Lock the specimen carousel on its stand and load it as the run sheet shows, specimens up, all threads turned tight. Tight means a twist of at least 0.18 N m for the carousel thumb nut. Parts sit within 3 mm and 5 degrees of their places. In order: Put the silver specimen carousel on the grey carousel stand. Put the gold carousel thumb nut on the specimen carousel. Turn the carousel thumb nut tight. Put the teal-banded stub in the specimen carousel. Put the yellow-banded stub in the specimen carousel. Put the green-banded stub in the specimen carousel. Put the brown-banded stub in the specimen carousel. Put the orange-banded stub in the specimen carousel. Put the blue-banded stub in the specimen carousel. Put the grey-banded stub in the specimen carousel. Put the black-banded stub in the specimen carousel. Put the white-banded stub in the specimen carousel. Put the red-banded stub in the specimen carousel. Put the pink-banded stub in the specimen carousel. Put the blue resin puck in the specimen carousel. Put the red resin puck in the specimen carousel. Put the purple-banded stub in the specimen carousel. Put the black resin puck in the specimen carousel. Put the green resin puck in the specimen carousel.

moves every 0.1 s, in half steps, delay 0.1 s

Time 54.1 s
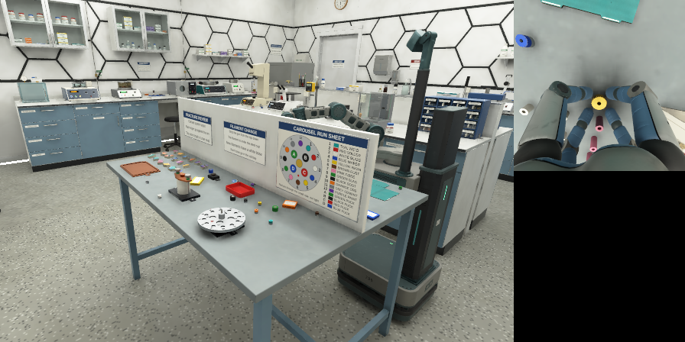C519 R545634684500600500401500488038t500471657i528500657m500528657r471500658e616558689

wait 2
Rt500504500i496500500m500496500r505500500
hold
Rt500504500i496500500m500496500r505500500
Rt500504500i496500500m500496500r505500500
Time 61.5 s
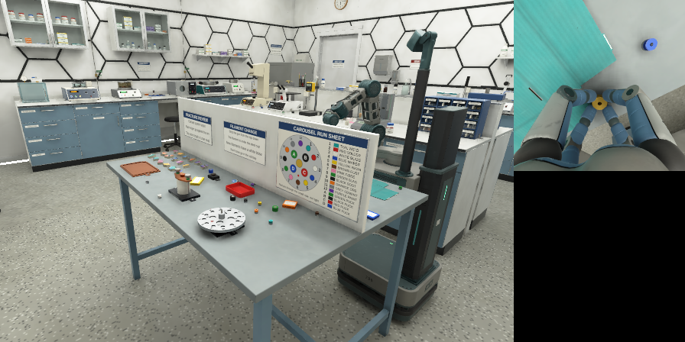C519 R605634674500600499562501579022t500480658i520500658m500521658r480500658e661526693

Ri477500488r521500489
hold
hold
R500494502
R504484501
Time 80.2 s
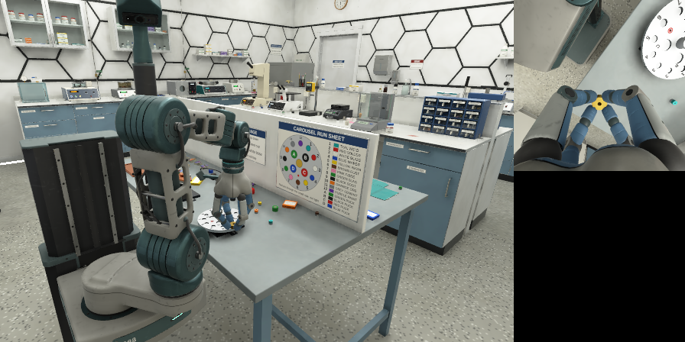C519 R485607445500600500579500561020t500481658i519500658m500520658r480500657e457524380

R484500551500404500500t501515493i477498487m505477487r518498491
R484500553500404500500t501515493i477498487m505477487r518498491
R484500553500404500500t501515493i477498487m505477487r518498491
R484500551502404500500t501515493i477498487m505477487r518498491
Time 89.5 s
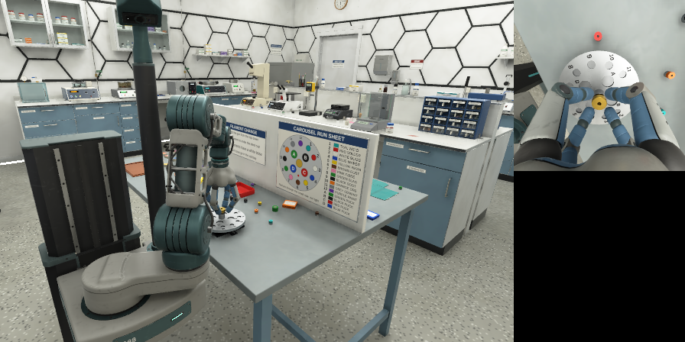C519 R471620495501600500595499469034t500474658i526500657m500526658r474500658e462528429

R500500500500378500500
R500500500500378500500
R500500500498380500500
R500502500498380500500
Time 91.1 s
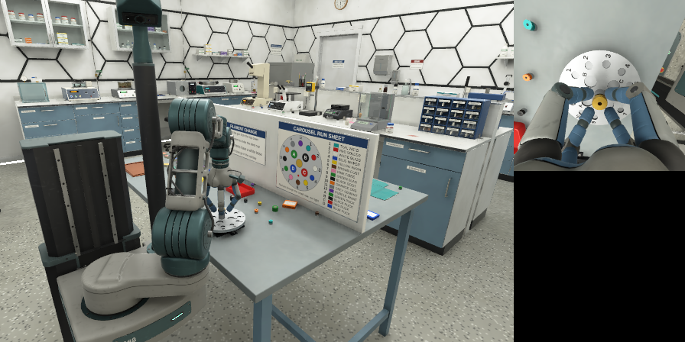C519 R470621496500600500402500479034t500474658i526500657m500526658r474500658e463530429

R500500500500378498500
R500500500500386498500
R500500500500428500500
hold
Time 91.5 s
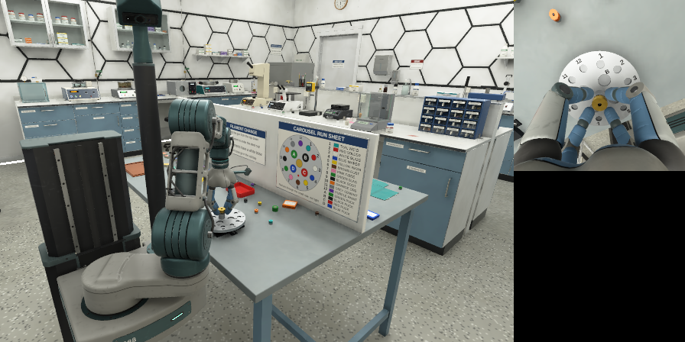C519 R470621496501600500453500412034t500474658i526500657m500526658r474500658e463530428

R500500500500496500500
hold
hold
Rt500505500i495500500m500495500r505500500
hold
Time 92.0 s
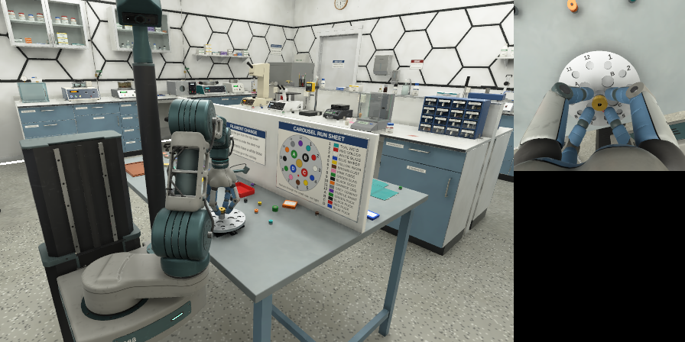C519 R470621495501600500464500407034t500474658i526500657m500526658r474500658e463530428

Rt500502500i498500500m500498500r501500500
Rt500504498i495500498m500494497r506500497
Rt500501500i498500500m500499500r501500500
Ri499500500m500499500r501500500
Rt500503499i495500498m500494498r505500498
Rt500506497i490500495m500489495r510500495
Ri491500496r509500496
R500498500500508500500i491500496r509500496
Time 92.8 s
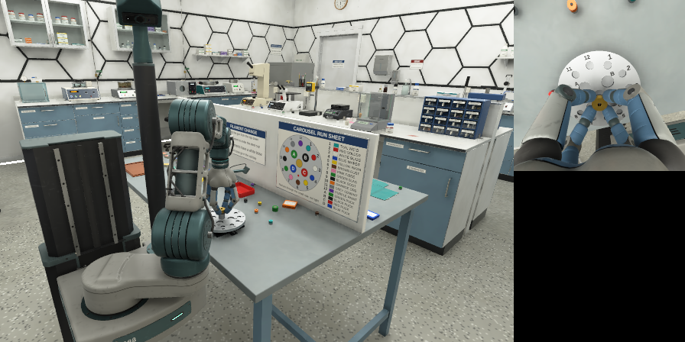C519 R470621495501600500464500407022t500480657i521500657m500521657r480500657e463530428

R500498500500546500500t500506497i490500495m500489494r510500495
R500498500500588500500m500489495
R500498500500608500500
R500498500500612500500
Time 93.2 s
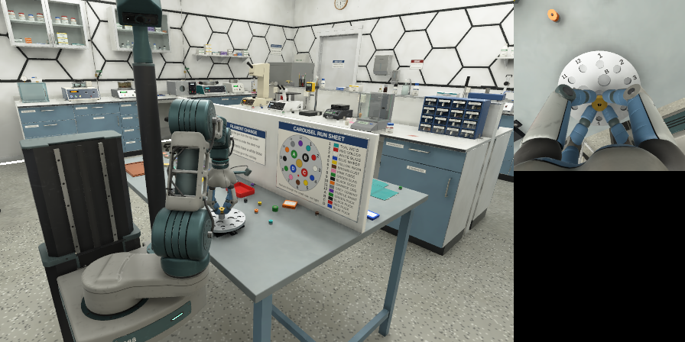C519 R471621495500600500436500423022t500480657i521500656m500520657r480500656e463530429

R500498500502614500500
R500498500502614498500
R500498500500612500500
R500498500500612500500
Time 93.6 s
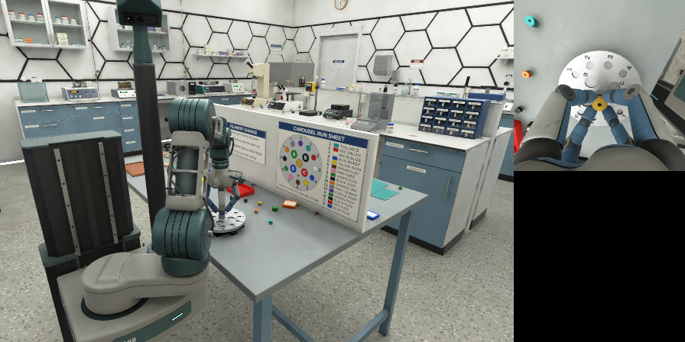C519 R471621495501600500400501495022t500480656i521500656m500520657r480500656e463530429

R500498500500614500500
R500498500500614500500
R500498500500612500500
R500498500500612500500
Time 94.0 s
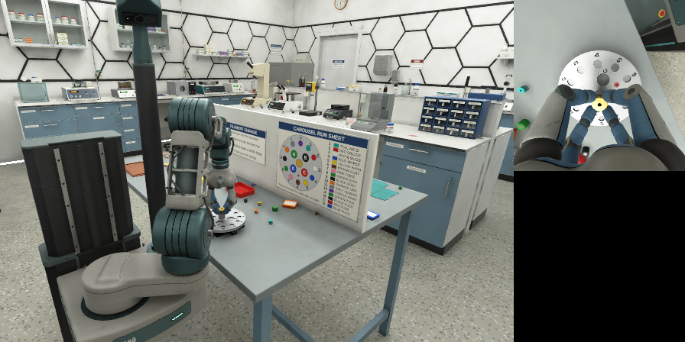C519 R471621495501600500429501570022t500480656i521500656m500520657r480500656e463529429

R500498500502614500500
R500498500502614500500
R500498500500612500500
R500498500500612500500
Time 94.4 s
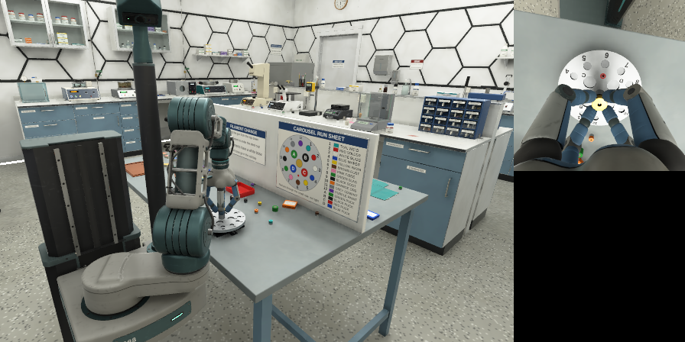C519 R471621495501600500504500600022t500480657i521500656m500520657r480500656e463529429

R500498500500612500500
R500498500502614500500
R500498500502614500500
R500496500500612500500
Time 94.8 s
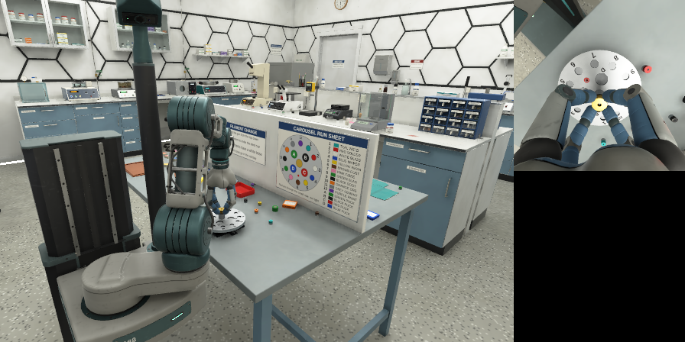C519 R471621495501600500576500565022t500480657i521500656m500520657r480500656e463528429

R500498502500612500500
R500498502500614500500
R500496500502614500500
R500498500502612500500
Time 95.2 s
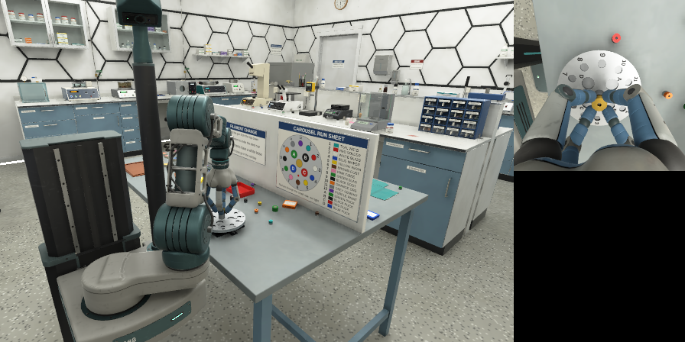C519 R471621495500600499599500488022t500480657i520500656m500520657r480500656e462528430

R500498500502612500500e502502498
R500496500500614500500
R500496500500614500500
R500498500500606498500
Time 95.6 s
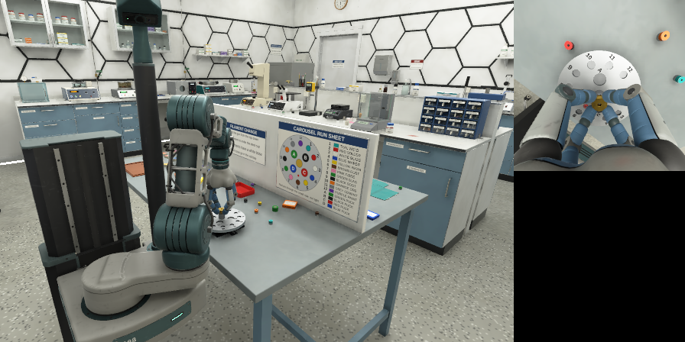C519 R471621495500600500558500419022t500480656i520500656m500520657r480500656e462528430

R500496500500566498500
R500496500500526500500
hold
hold
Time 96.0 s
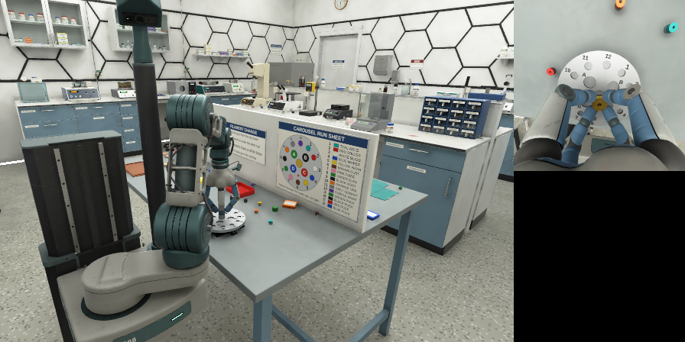C519 R470621495500600499511499401022t500480656i520500656m500520657r480500656e462528430

hold
hold
Rm500488494
R500494500
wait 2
Rt500505498i493500497m500491496r508500497
Rt500502499i498500499m500497499r503500499
Rt500499500i501500500m500501500r499500500
Rt500497500i503500500m500503500r497500500
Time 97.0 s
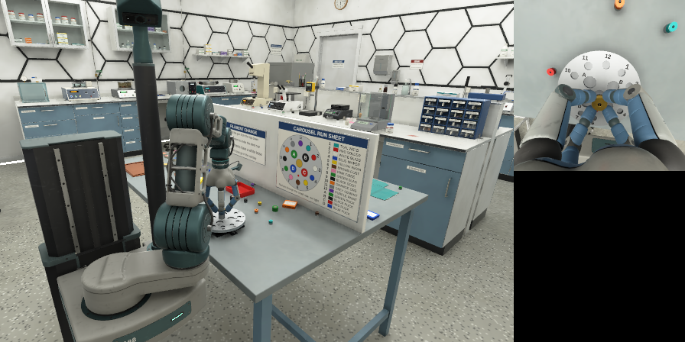C519 R471621495500600500511499401023t500479657i521500657m500521657r479500657e462528430

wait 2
Rt500499500m500502500r499500500
Rt500498500i501500500r498500500
Rt500498501i502500501
Rm500501500
hold
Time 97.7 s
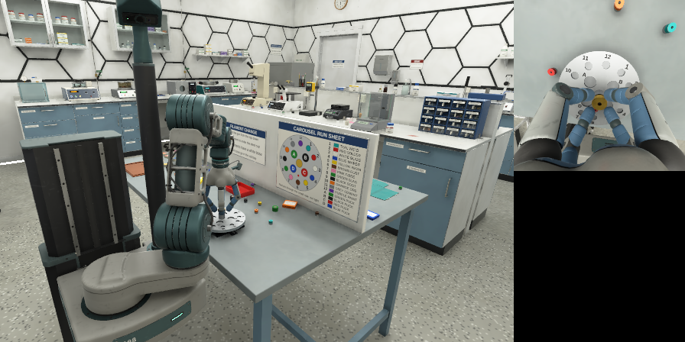C519 R471621495500600500511500401032t500475657i525500657m500525657r475500657e462528430

hold
hold
hold
R500502500
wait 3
R500500500502454500500
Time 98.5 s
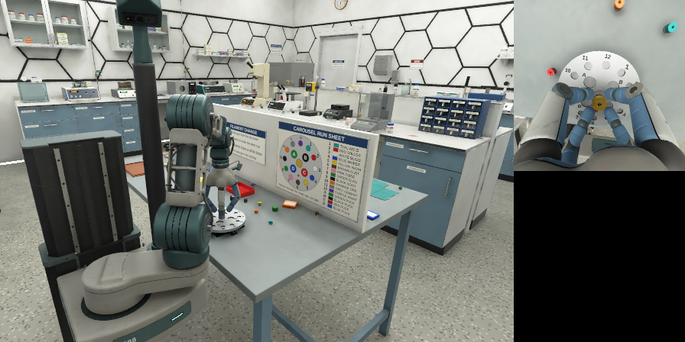C519 R471621495500600499511499401032t500475658i525500657m500526657r475500657e462528430

R500500500502408500500
R500500498500388500500
R498500500500386500500
R500500500500388500500
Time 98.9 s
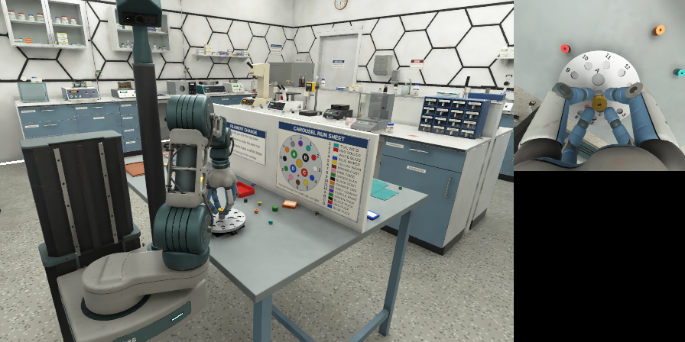C519 R470621495500600500568500427032t500475658i525500657m500526657r475500657e462528429

R500498500500388500500
R500500500500386500500
R500500500500386500500
R500500500500388500500
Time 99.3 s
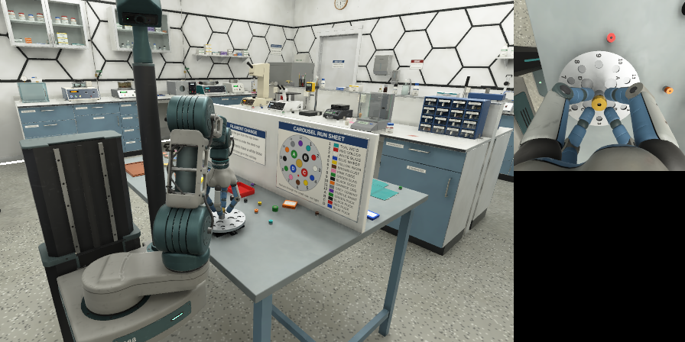C519 R471621495500600501600500501032t500475658i525500657m500526657r475500657e463528429

R500500500500388500500
R500500500500388500500
R500500498500388498500
R500500498500388498500
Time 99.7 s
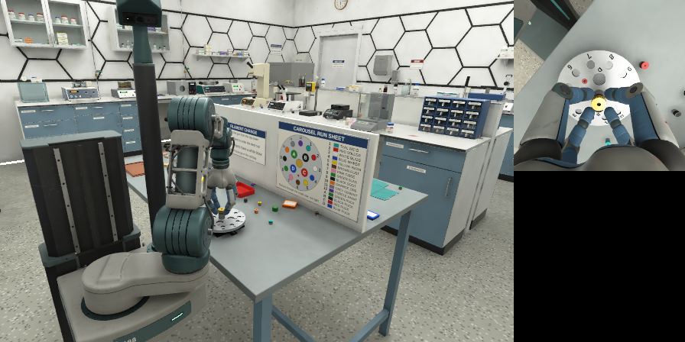C519 R471621496500600501567500574032t500475658i525500657m500526657r475500657e463529429

R500500500500386500500
R500500500500386500500
R500500500500388498500
R498500500500388498500
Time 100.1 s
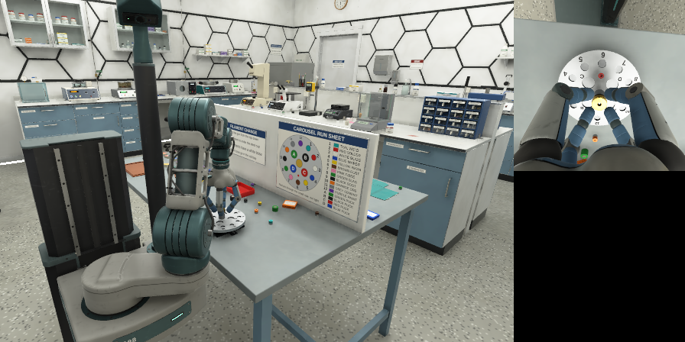C519 R471621495500600501491499600032t500475658i525500657m500526657r475500657e463529428

R500500500500388500500
R500500500500388500500
R500500498500388498500
R500500500500386498500
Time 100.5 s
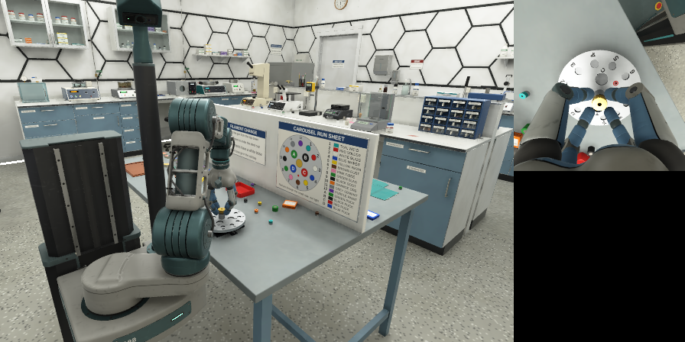C519 R471621495500600501421499561032t500475658i525500657m500526657r475500657e463530428

R500500500500386500500
R500500500500388500500
R500500500500388498500
R500500500500388498500
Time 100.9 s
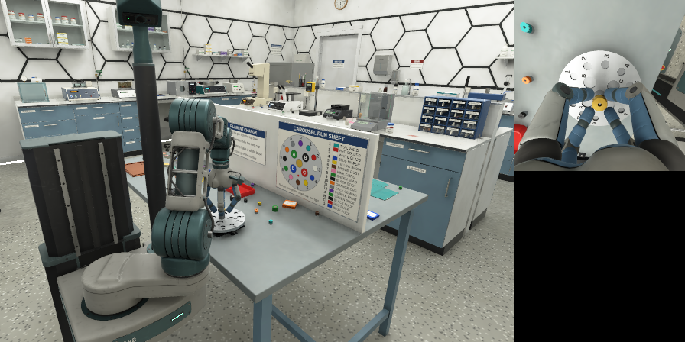C519 R471621495500600500401500483032t500475658i525500657m500526657r475500657e464530428

R500500498500386500500
R500500498500386500500
R500498500500396500500
R498498502500434500500
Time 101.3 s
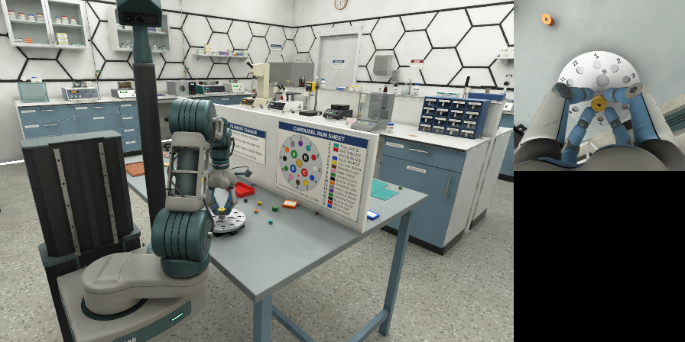C519 R471621495500600500446500416032t500475658i525500657m500526657r475500657e464530428

R500500500500474500500
hold
hold
Rt500504500i496500500m500495500r504500501
hold
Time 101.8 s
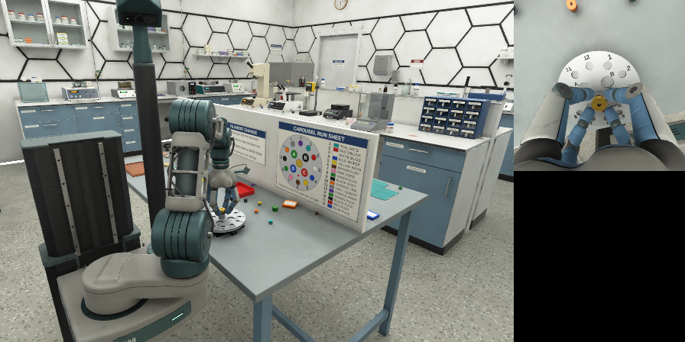C519 R471621495500600500464500407032t500475658i525500657m500526657r475500657e464530428

Rt500501500i498500500m500499500r501500500
Rt500505498i493500497m500494497r506500497
Rt500506497i491500496m500491496r508500496
Rt500504499i495500498m500495498r505500498
Rt500503499i495500498m500494498r506500498
Rt500504498i494500497m500493497r507500497
Rt500505498i493500497m500492497
Rr508500497
Ri492500497
R498498500500508500500t500505498
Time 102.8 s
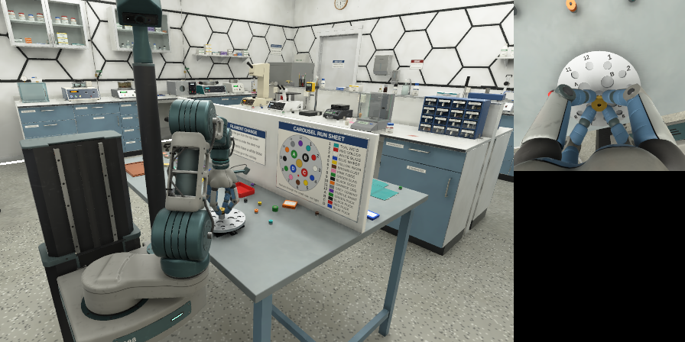C519 R471621495500600500464500407022t500480657i520500656m500520657r479500657e464530428

R500498500500546500500m500491496r508500496
R500498500502588500500i491500496
R500498500502608500500t500506498m500490496r509500496
R500498500500612500500t500507497i490500495m500489495r510500495
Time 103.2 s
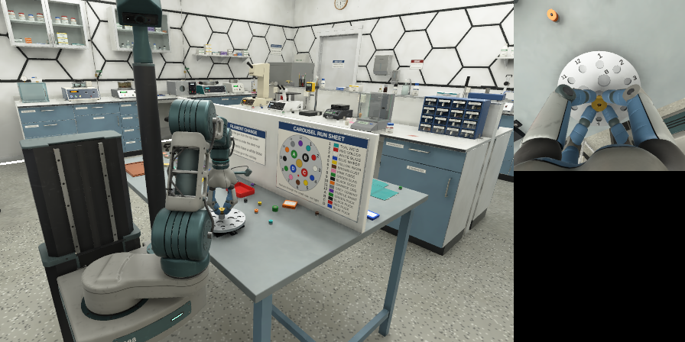C519 R471621495500600500436500423022t500480657i520500657m500521657r479500657e463530428

R500500500500614500500i489500495r511500495
R500498500500614500500
R500498500500612500500
R500498500500612502500
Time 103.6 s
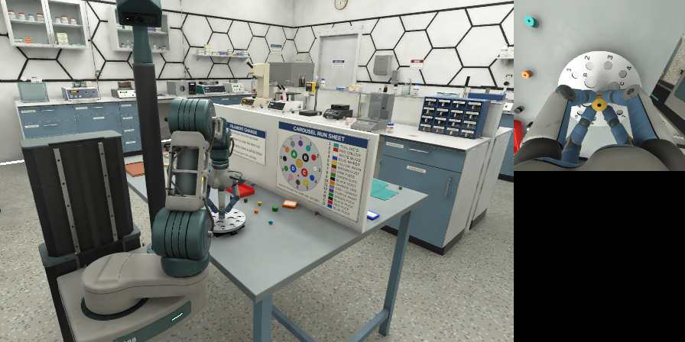C519 R471621495501600501401501485022t500480657i520500657m500520657r479500657e463530428

R500498500500614502500
R500498500500614500500
R500498500500612500500
R500498500500612500500
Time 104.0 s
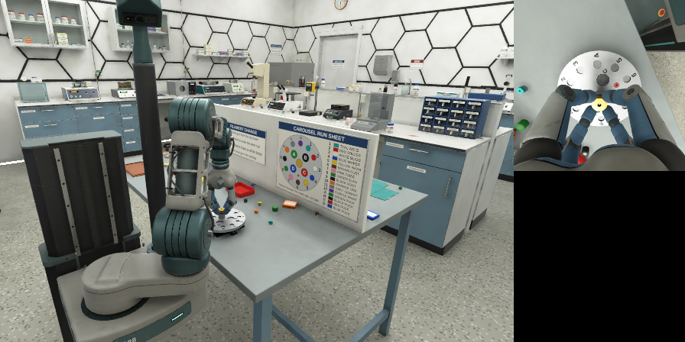C519 R471621495500600500429500570022t500480657i520500657m500520657r480500657e463529428

R500498500500614500500
R500498500500614500500
R500498500500612502500
R500498500500612502500
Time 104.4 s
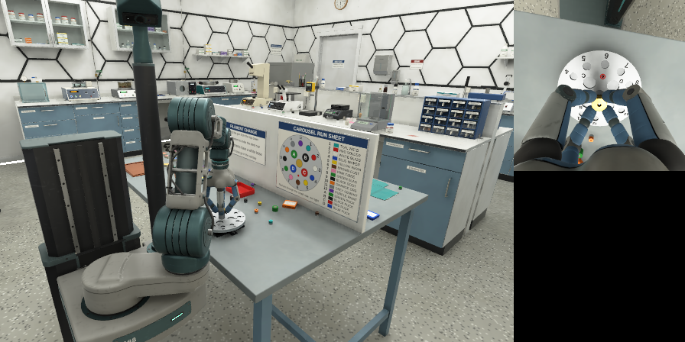C519 R470621495501600500504500600022t500480657i520500657m500520657r480500657e463529429

R500498500500614500500
R500498500500614500500
R500498500500612500500
R500498500500612500500
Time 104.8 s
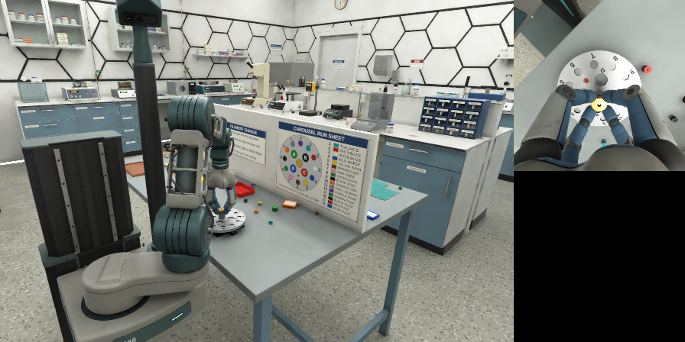C519 R470622495500600500576500565022t500480657i520500657m500520657r479500657e463529429

R500498500500612500500
R500498500502614500500
R500498500502614500500
R500498500500612500500
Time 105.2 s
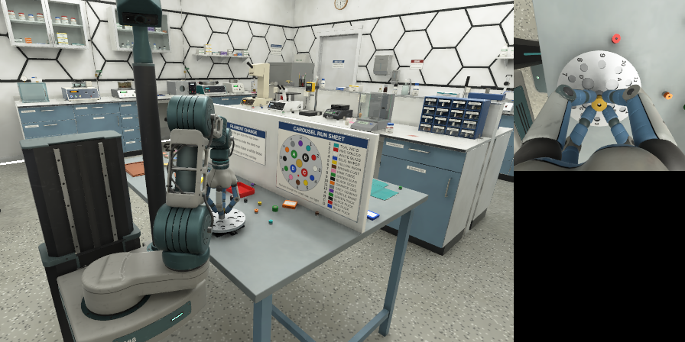C519 R471622495500600500600500499022t500480657i520500657m500520657r479500657e462528429

R500498500500612500500
R500498500500614500500
R500498500500614500500e504502497
R500498500500606500500
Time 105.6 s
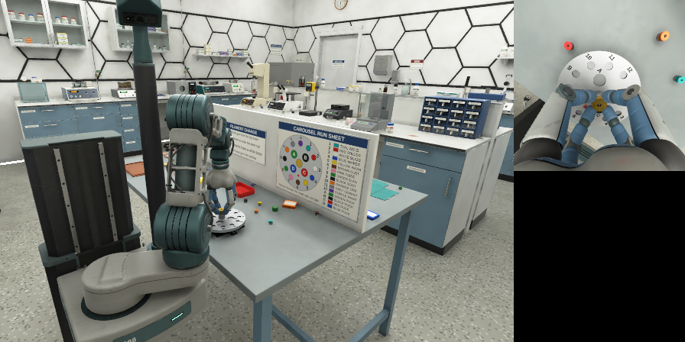C519 R471622495500600500558500419022t500480657i520500657m500520657r479500657e462528430

R500498498502566500500
R500498500500524500500
R500496500500504500500
hold
